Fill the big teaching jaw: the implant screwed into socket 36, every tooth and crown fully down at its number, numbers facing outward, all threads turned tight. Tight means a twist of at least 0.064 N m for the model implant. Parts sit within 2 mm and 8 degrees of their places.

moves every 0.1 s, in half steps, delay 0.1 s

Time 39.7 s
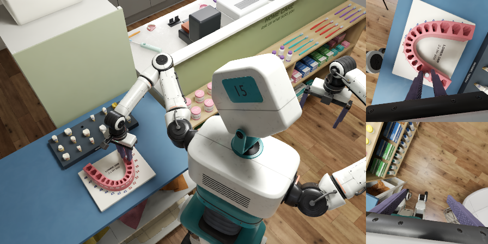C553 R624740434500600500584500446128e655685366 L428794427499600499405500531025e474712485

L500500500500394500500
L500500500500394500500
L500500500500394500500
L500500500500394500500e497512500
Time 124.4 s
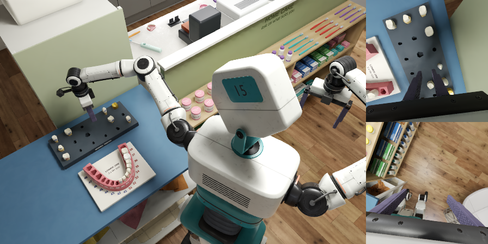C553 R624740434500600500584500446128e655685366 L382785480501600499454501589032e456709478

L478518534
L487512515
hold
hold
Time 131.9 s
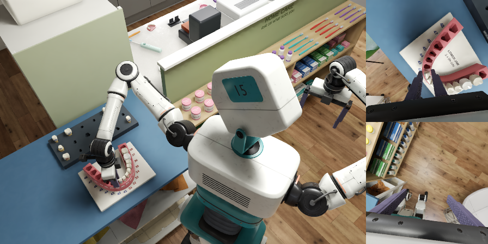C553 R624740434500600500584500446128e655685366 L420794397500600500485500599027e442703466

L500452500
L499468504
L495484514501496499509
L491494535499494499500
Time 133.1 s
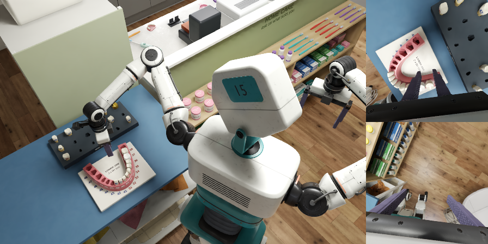C553 R624740434500600500584500446128e655685366 L409784433500600498466502594036e467697478

L466498614501482501500
L469500614501482501500
L467500615501482501500
L466500614503482500500
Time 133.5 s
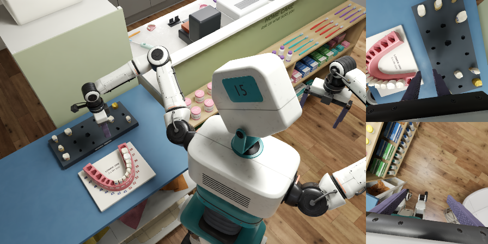C553 R624740434500600500584500446128e655685366 L402784458500600498454502589036e472700481

L466500611503484500500
L466502611501484501500
L468506605501484501500
L473514591503486500500
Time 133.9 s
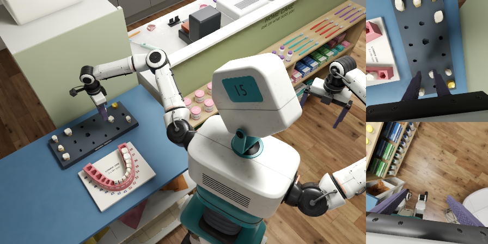C553 R624740434500600500584500446128e655685366 L394785486501600498442502581036e467707482

L477520568503488500500
L484520545503492503500
L490514526503496503500
hold
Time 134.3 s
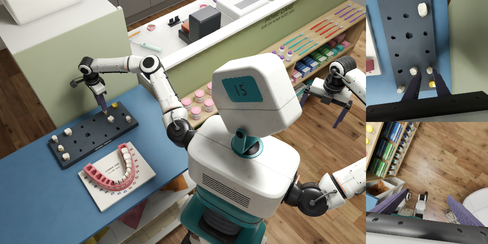C553 R624740434500600500584500446128e655685366 L391788499500600499436501577036e462711482

hold
hold
hold
L500512500500490500500
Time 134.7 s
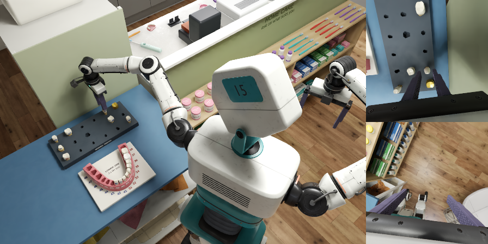C553 R624740434500600500584500446128e655685366 L390789500500600500436500577036e462711482

L500524500500480500500
L499534501
L500536500
L500530500
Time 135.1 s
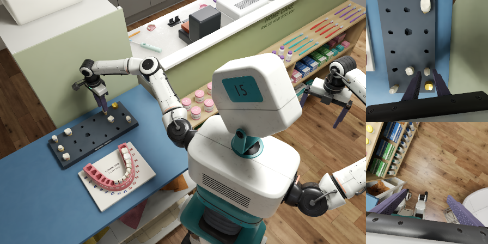C553 R624740434500600500584500446128e655685366 L390793500500600500429500571036e462713482

L500520500
L500512500
L500506500500498500464
hold
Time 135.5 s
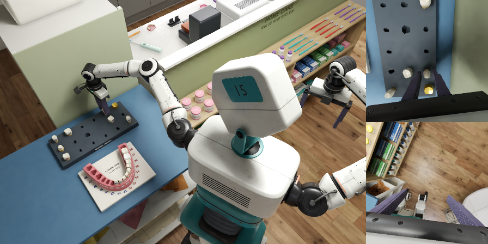C553 R624740434500600500584500446128e655685366 L390798500500600500429500571036e461715482

hold
hold
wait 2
L500498500
L500486500
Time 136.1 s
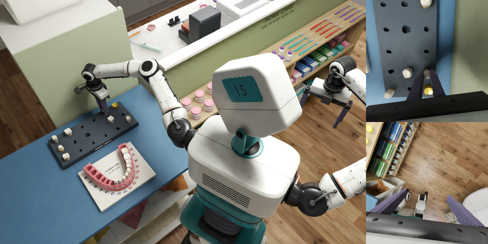C553 R624740434500600500584500446128e655685366 L390798500500600500429500570021e461715482

L500470500
L501444499
L500422497
L503414487500504500500
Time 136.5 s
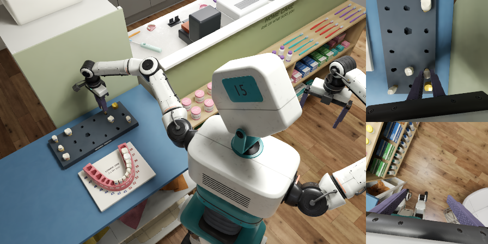C553 R624740434500600500584500446128e655685366 L390789500500600500429500570021e463711482

L507422474501508499500
L513446450501514499500
L518470425500520500500
L522488402497524500500
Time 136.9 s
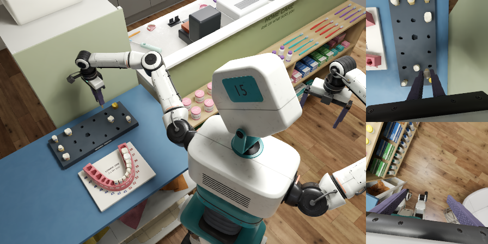C553 R624740434500600500584500446128e655685366 L392776494500600501433500574021e466704481

L526496387497528500500
L530500379499532499500
L530500379499532499500
L530500379497532500500
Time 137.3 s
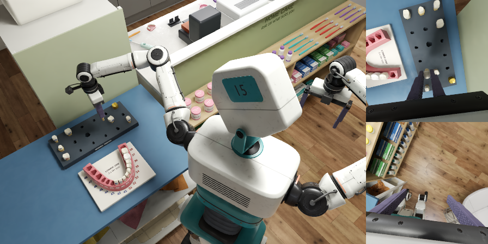C553 R624740434500600500584500446128e655685366 L398774467500600501453499588021e472696480

L529502376497532500500
L529502376497532500500
L529502376499532499500
L528500375499532499500
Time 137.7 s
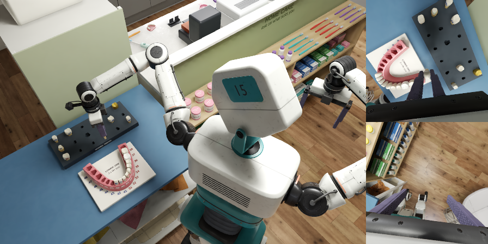C553 R624740434500600500584500446128e655685366 L404774444500600501472499596021e470692477

L528500378497532500500
L528500378497532500500
L528502381496532499500
L523506395496528499500
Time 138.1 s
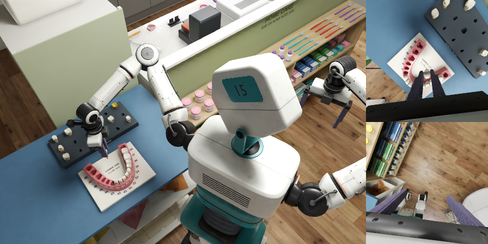C553 R624740434500600500584500446128e655685366 L410774418500600501496499600021e460688471

L520510414497522500500
L513510440499516499500
L508508464499510499500
L502506483
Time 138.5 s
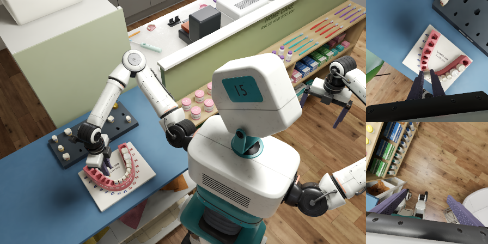C553 R624740434500600500584500446128e655685366 L415776399500600501513499599021e448689463

hold
hold
hold
L500516500
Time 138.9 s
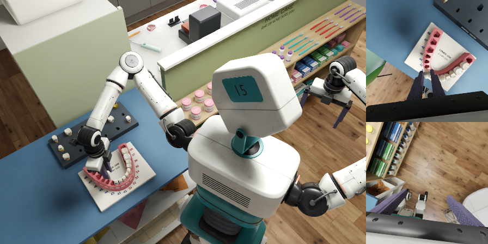C553 R624740434500600500584500446128e655685366 L415776397501600500515500599021e447689462

L500536500500502503500
L500550500
L500554500
L500550500
